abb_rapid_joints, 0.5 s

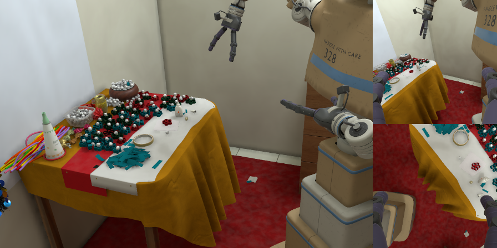R joints 29 118 -9 140 -64 14 -136, 301 -436 362, 43 3 -90, 10 -99 2, 126, tips 0 -74 146, 0 74 147. L joints 34 50 -26 115 -55 40 138, 304 106 381, -16 -99 -7, -98 16 -13, 126, tips 0 75 146, 0 -74 147. Torso joints 556. Camera 945 878 869, -30 -82 -49, -92 38 -8
T_ROB_R: MoveAbsJ [28.7,117.6,-8.6,139.5,-63.6,14.4,-135.6], vmax, fine, tool0;
T_ROB_R: g_MoveTo 126.1;
T_ROB_R: Set_thumb [0.0,-74.4,146.1];
T_ROB_R: Set_index [0.0,73.6,146.8];
T_ROB_L: MoveAbsJ [34.2,49.7,-25.7,115.4,-55.3,40.3,137.7], vmax, fine, tool0;
T_ROB_L: g_MoveTo 126.1;
T_ROB_L: Set_thumb [0.0,74.6,146.0];
T_ROB_L: Set_index [0.0,-74.1,146.5];
Set_torso [556.2];

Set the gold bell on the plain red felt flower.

T_ROB_R: MoveAbsJ [29.3,117.1,-8.1,139.5,-64.6,14.8,-135.5], vmax, fine, tool0;
T_ROB_L: MoveAbsJ [34.2,49.4,-25.1,115.5,-55.8,40.1,137.8], vmax, fine, tool0;
Set_torso [541.1];
